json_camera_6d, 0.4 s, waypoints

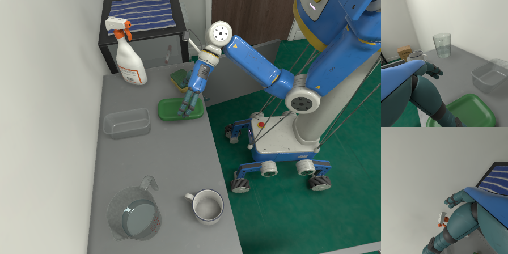R -26 -577 668, -40 79 -46, -85 -12 51, 96, tips 15 -12 123, 21 106 124, 4 106 125. L -27 -94 733, -50 51 70, 1 -81 59, 96, tips 15 18 120, 21 -111 120, 4 -113 122. Base. Camera 1452, -6 -56 -83
{"right": {"position": [-0.026, -0.577, 0.668], "rotation": [-0.349, -0.597, -0.722, -0.850, -0.123, 0.513], "gripper": 0.096, "thumb": [0.015, -0.012, 0.123], "index": [0.021, 0.106, 0.124], "middle": [0.004, 0.106, 0.125]}, "left": {"position": [-0.027, -0.094, 0.733], "rotation": [-0.867, -0.301, -0.398, 0.008, -0.806, 0.592], "gripper": 0.096, "thumb": [0.015, 0.018, 0.120], "index": [0.021, -0.111, 0.120], "middle": [0.004, -0.113, 0.122]}, "base": [0.000, 0.000, 0.000]}

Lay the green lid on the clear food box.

{"right": {"position": [-0.026, -0.577, 0.669], "rotation": [-0.348, -0.597, -0.723, -0.850, -0.124, 0.511], "gripper": 0.096, "thumb": [0.015, -0.012, 0.123], "index": [0.021, 0.106, 0.124], "middle": [0.004, 0.106, 0.125]}, "left": {"position": [-0.023, -0.111, 0.768], "rotation": [-0.923, -0.178, -0.341, -0.069, -0.796, 0.602], "gripper": 0.096, "thumb": [0.015, 0.018, 0.120], "index": [0.021, -0.112, 0.120], "middle": [0.004, -0.113, 0.122]}, "base": [0.000, 0.000, 0.000]}
